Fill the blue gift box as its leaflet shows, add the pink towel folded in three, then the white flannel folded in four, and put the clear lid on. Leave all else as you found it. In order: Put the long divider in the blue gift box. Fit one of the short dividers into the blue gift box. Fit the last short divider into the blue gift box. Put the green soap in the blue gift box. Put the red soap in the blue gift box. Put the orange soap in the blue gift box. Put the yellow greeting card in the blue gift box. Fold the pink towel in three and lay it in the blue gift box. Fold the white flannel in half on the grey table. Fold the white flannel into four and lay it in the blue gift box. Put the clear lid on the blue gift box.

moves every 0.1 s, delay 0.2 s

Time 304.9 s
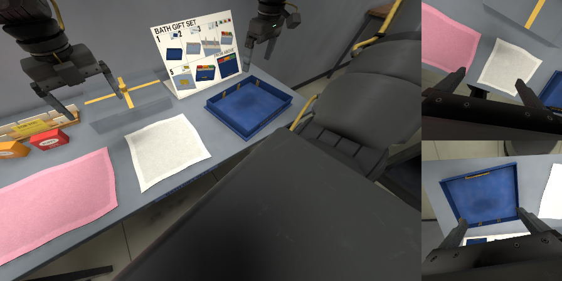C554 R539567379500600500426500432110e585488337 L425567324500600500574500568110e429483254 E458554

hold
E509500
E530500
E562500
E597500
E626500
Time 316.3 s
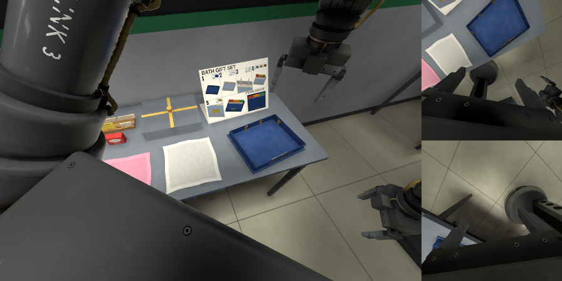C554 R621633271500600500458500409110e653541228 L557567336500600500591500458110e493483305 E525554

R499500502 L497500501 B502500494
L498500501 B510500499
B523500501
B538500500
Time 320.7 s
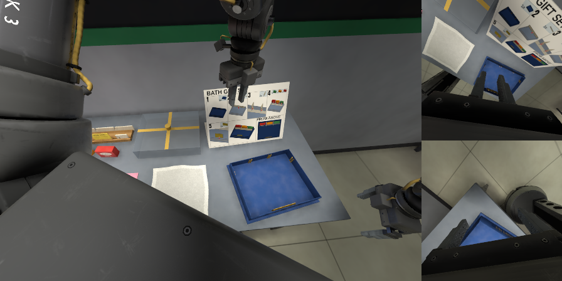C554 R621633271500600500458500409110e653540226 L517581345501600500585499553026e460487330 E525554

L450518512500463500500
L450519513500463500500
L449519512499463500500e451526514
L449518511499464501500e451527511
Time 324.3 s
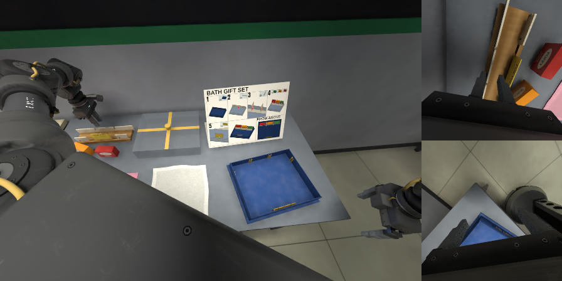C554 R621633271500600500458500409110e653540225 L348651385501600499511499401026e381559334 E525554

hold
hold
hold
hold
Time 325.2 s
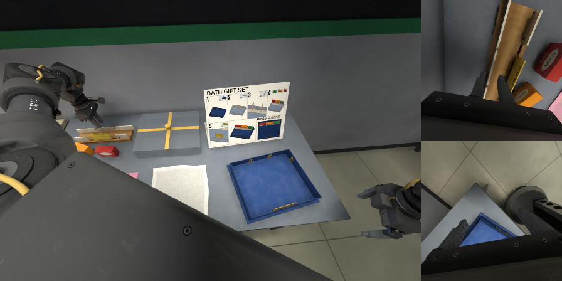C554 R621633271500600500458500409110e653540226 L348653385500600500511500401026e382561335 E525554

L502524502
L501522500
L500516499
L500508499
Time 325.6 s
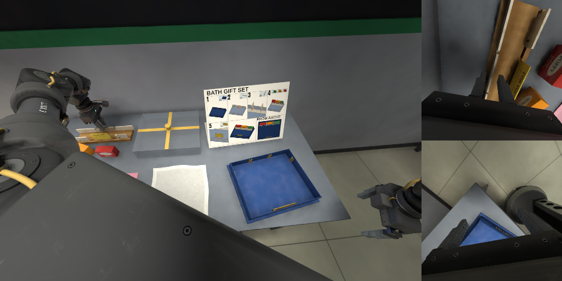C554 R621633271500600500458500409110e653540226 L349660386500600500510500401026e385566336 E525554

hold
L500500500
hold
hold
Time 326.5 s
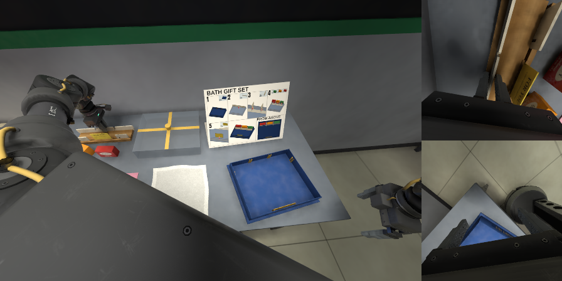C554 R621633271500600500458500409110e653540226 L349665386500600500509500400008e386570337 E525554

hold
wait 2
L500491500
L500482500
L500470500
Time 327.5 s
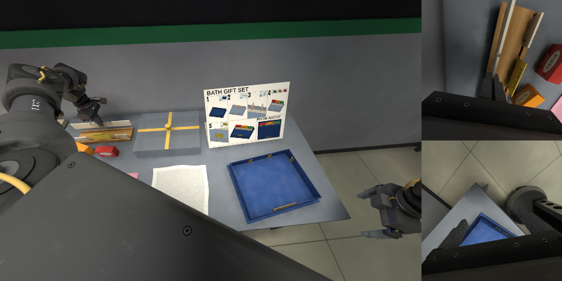C554 R621633271500600500458500409110e653540226 L350652386500600500509500400003e382562335 E525554

L522469496500499499500
L538479494
L550488493500499500500
L557495493499499500500
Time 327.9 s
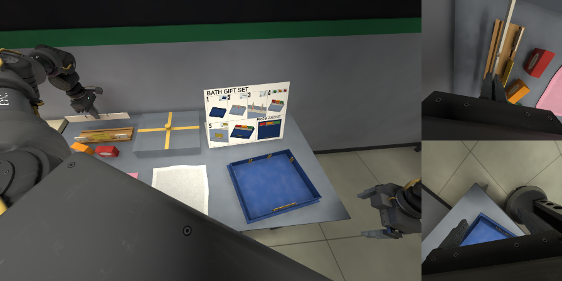C554 R621633271500600500458500409110e653540226 L355638385500600501510501401003e376551330 E525554

L560499492
L560501491499499499500
L560501490500498499500
L559500487
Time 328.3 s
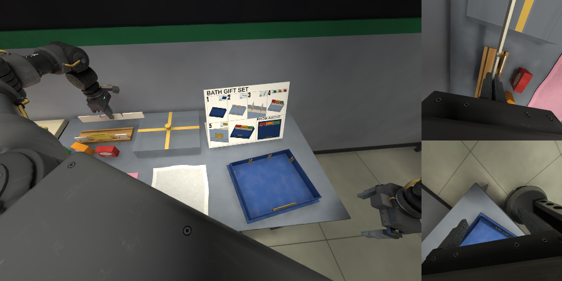C554 R621633271500600500458500409110e653540226 L378636382499600500511500401003e371549325 E525554

L558500485e508497508
L558500483499499499500e510494511
L557501481
L557501478499498499500
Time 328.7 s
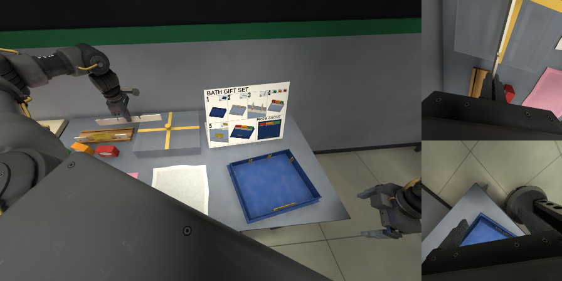C554 R621633272500600500458500409110e654541226 L401636377500600501513501401003e372549327 E525554

L556500476
L554500475
L554501473500499500500
L554501473e530497523
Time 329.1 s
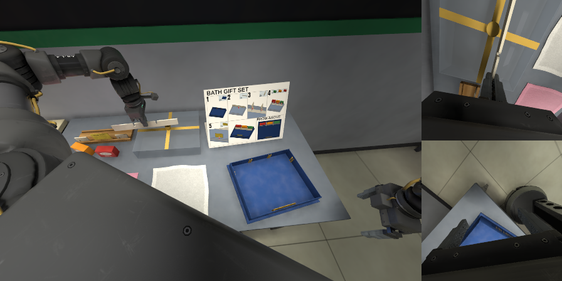C554 R621633271500600500458500409110e653540226 L423636369500600500515500401003e378547332 E525554

L554500473499499499500e535492524
L554499474499499499500e539489525
L554500475e545491525
L555500476499499500500e550494526
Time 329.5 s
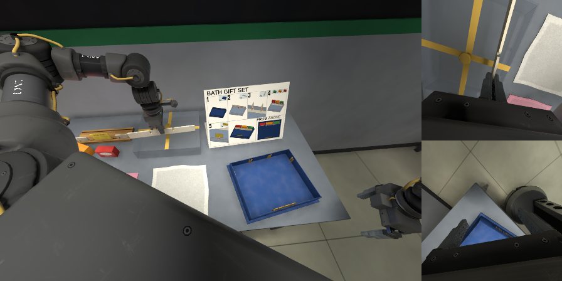C554 R621633271500600500458500409110e653540226 L445636358500600501517501401003e389546341 E525554

L555500478499498500500e554498523
L556499480e558499520
L556501481500499500500e559501517
L558498484500499499500e560498513
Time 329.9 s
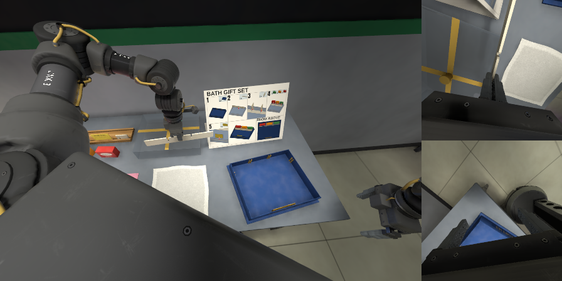C554 R621633272500600500458500409110e653540226 L467637349500600500519500402003e409543351 E525554

L558500484e562498509
L557500486500499499500e565491503
L558500488500498500500e564490500
L558499489e561495496
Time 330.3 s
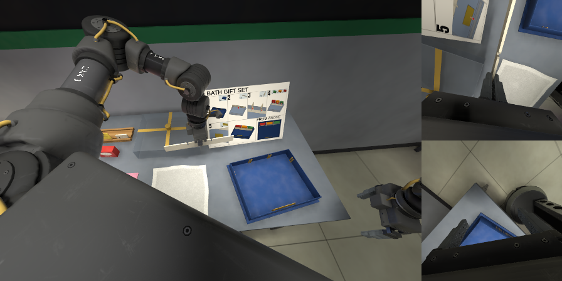C554 R621633271500600500458500409110e653541226 L490637342500600500520500402003e433543357 E525554

L558499489e557501493
L557500489500499499500e554502490
L557499489
L558500489
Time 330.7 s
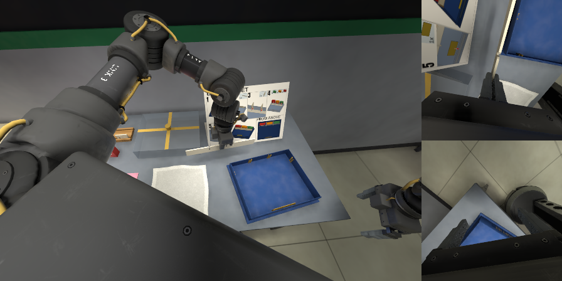C554 R621633271500600500458500409110e653541226 L513637338500600500522500402003e459541356 E525554

L558499488501499500500
L559499488501498500500
L558500488
L557504489500499499500e551505468
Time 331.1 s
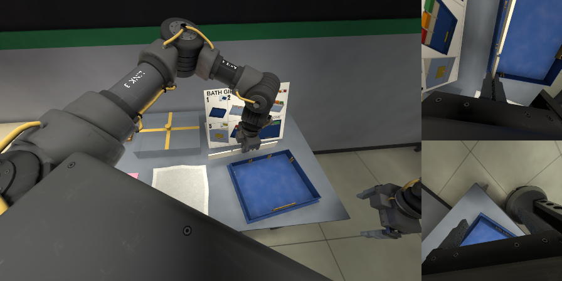C554 R621633271500600500458500409110e653541226 L537637333500600500523500403003e481543349 E525554

L554510490500499499500
L542524493
L526537495
L511536499
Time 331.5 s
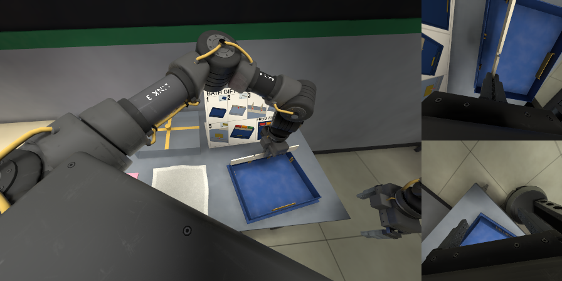C554 R621633271500600500458500409110e653541226 L559639329500600500525500403003e501545337 E525554

L503526501
L499513501
L499507500
hold
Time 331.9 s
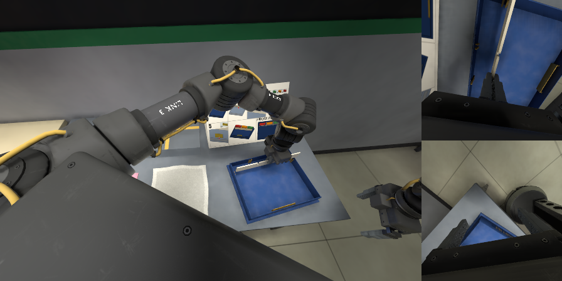C554 R621633271500600500458500409110e653541226 L564652328500600500525500403003e509555330 E525554

hold
hold
hold
hold
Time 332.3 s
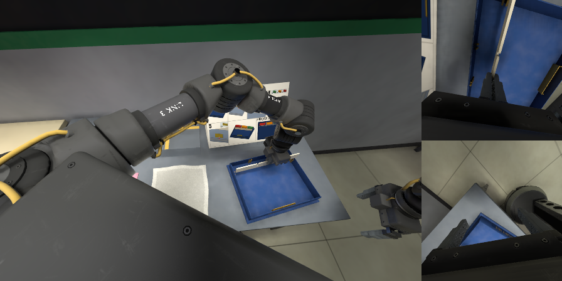C554 R621633271500600500458500409110e653541226 L564653328501600500525500403003e509557330 E525554

L499500500
hold
L499500500
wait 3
L499503502501499501500
L498507504
L498510503501499501500
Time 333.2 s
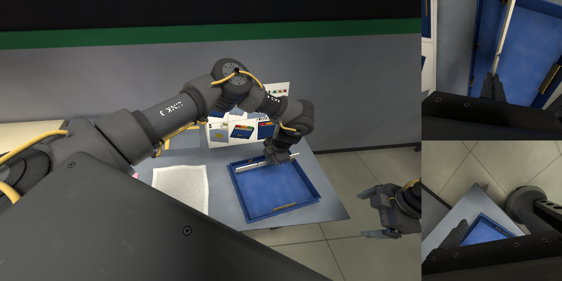C554 R621633271500600500458500409110e653541226 L564653328501600500525500403003e508557331 E525554

L499511501
L500512499
L500513500
L500513501
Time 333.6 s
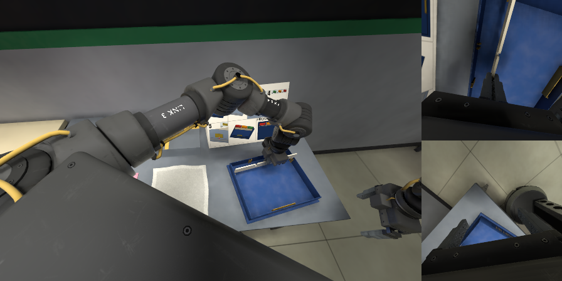C554 R621633271500600500458500409110e653541226 L563656329499600501526501404003e509559330 E525554

L500513501
L500512501
L499510500
L499508500
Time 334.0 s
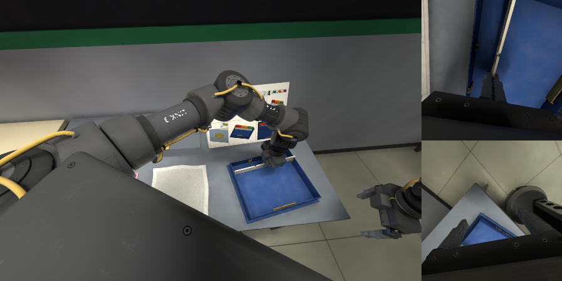C554 R621633272500600500458500409110e653541226 L563662329499600501526501403003e510563328 E525554

L499508500
hold
hold
hold
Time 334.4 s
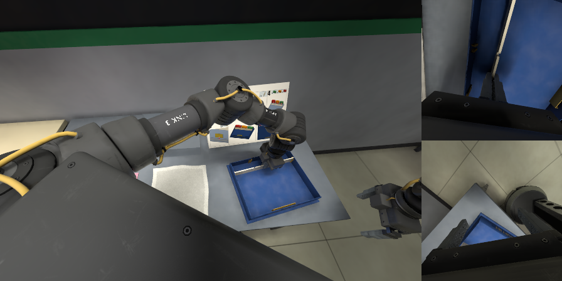C554 R621633272500600500458500409110e653541226 L563665329499600501526501403003e510566327 E525554

L499504501500500500523
hold
hold
hold
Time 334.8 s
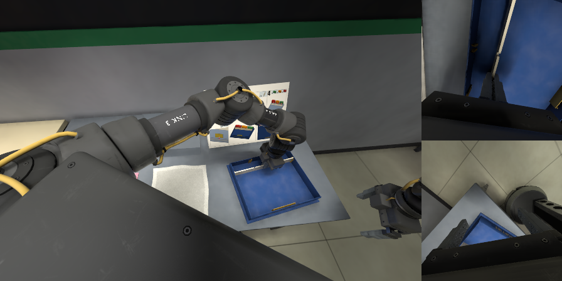C554 R621633272500600500458500409110e653541226 L564665329499600501526501403003e511566328 E525554

hold
L500499499
hold
hold
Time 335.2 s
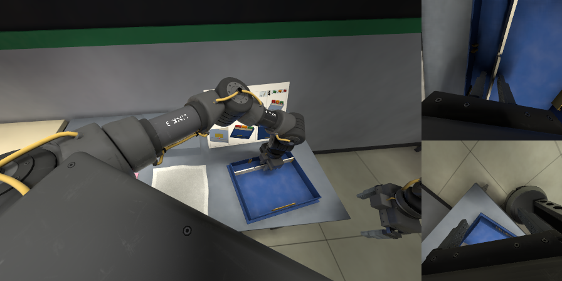C554 R621633271500600500458500409110e653541226 L563666329499600501526501403026e510566327 E525554

hold
hold
hold
L501499500
hold
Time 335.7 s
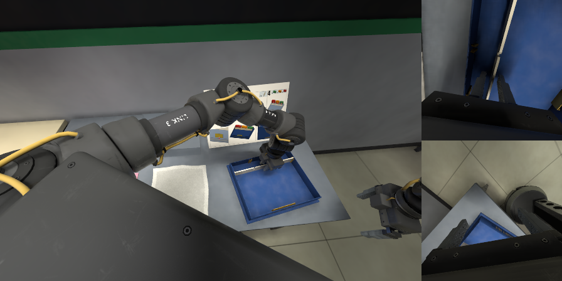C554 R621633271500600500458500409110e653541226 L563666329499600501526502403026e510566327 E525554

hold
hold
L500493500
L499485500
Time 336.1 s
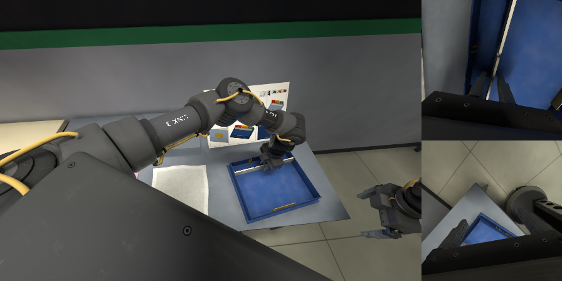C554 R621633271500600500458500409110e653541226 L564666329499600501526502403026e511566327 E525554

L498473500
L495466500
L485465502499503500500
L472471503499508500500
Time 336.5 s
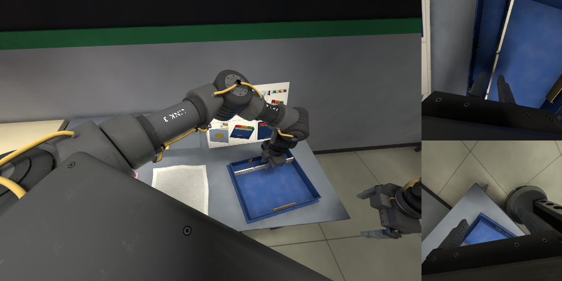C554 R621633271500600500458500409110e653541226 L563658329499600502526502403026e509563329 E525554

L459483505499512500500e465480531
L451493506499513500500e460486531
L449499506499513500500e458491529
L453500505499513500500e461493523
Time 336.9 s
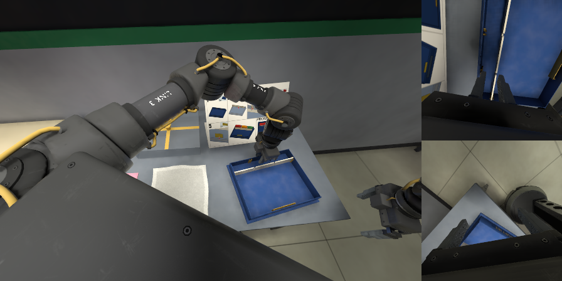C554 R621633271500600500458500409110e653540226 L551648331500600501515501401026e500553339 E525554

L464501503500510500500
L477500502500506501500
L489500501500503501500
hold
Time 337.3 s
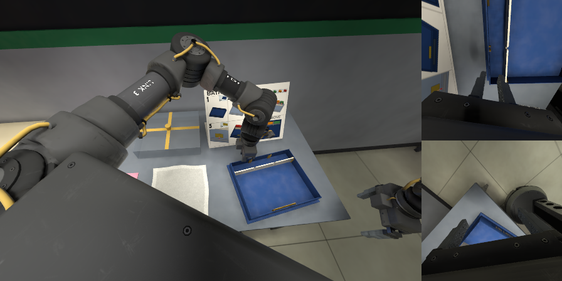C554 R621633271500600500458500409110e654540226 L535648332501600501499501400026e484550348 E525554

hold
hold
hold
B503500505
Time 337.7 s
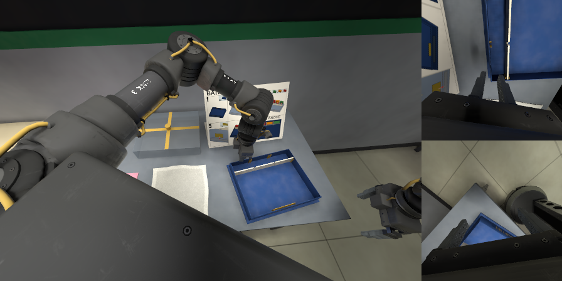C554 R621633271500600500458500409110e653541226 L533648333500600501497501400026e482549349 E525554

B510500519
L499501501 B519501537
R500501504 B524501548
R499501506 B523501545
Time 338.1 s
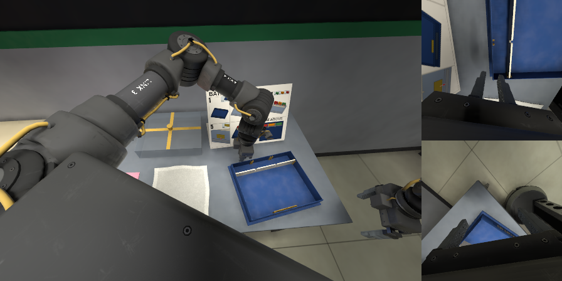C554 R621633272500600501458501409110e653541224 L533648333500600501497501400026e484549350 E525554

B515500529
hold
R500498492 L501496493
hold
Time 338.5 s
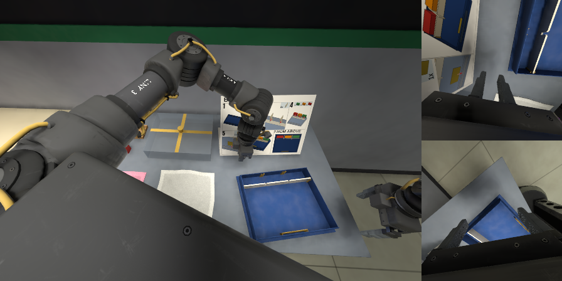C555 R621633271500600499458499409110e653540223 L532649332500600500498500400026e482549346 E525554

hold
hold
L499502504
hold
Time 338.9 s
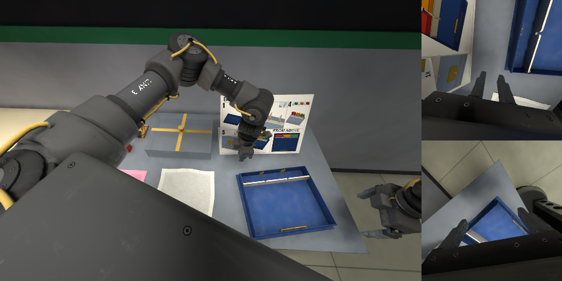C554 R621633272500600500458500409110e653541227 L533648333500600501497501400026e482549350 E525554

hold
hold
hold
L492501504
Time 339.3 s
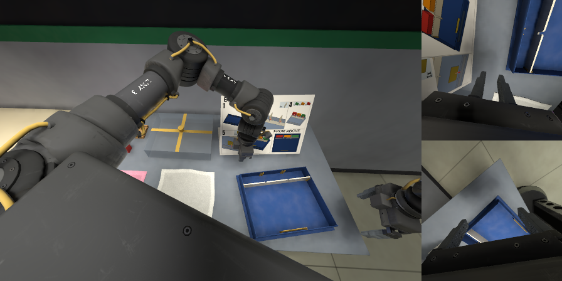C554 R621633272500600500458500409110e653541226 L533648333500600501497501400026e482549349 E525554

L481501506
L465500509
L453500511
L444500514e449496515
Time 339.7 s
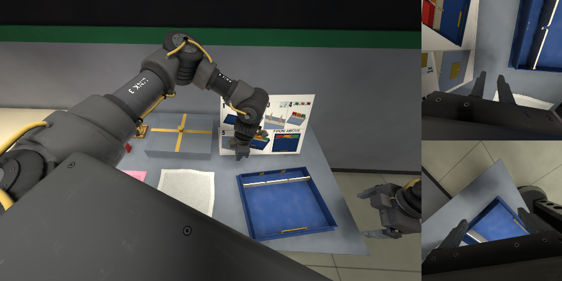C554 R621633271500600500458500409110e653541226 L528648334500600500497500400026e479549350 E525554

L442501515e446494513
L442501515
L443501515
L442501515
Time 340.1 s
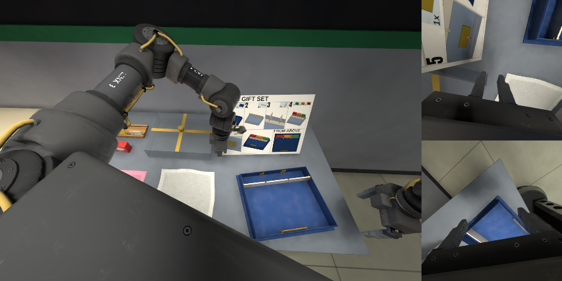C554 R621633271500600500458500409110e653541226 L506649339500600501498501400026e460548356 E525554

L443501515
L443501516e442497495
L443501518e441495492
L443500518e441496487
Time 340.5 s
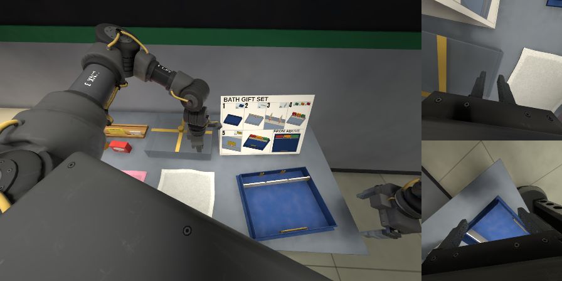C554 R621633272500600500458500409110e653541226 L483649345500600501497501400026e436548357 E525554

L443500519500500500500e439503483
L444503518e440511479
L444500520e445504477
L443502520
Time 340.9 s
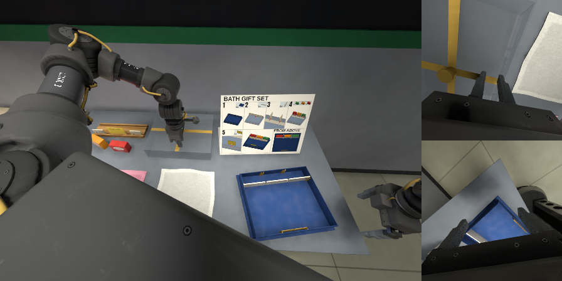C554 R621633271500600500458500409110e653541226 L460649353500600500497500400026e412547352 E525554

L444500522
L445501521
L445500521e464507475
L444501520
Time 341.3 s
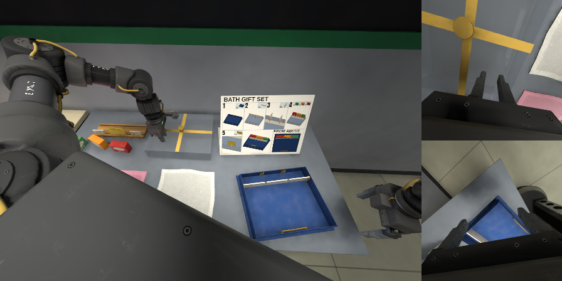C554 R621633272500600500458500409110e653541226 L438650361500600500497500400026e391549343 E525554

L443501518
L443501517
L442501515
L443501514
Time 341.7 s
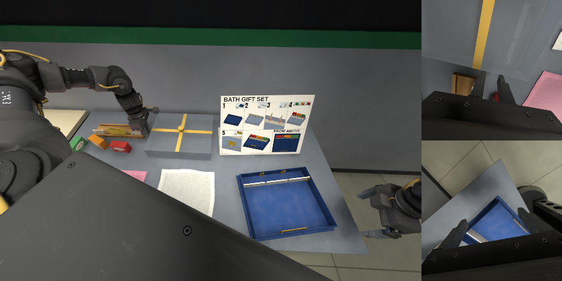C554 R621633272500600500458500409110e654541226 L415650369500600500497500400026e378551333 E525554

L442501513
L442500512
L441501510
L441500510
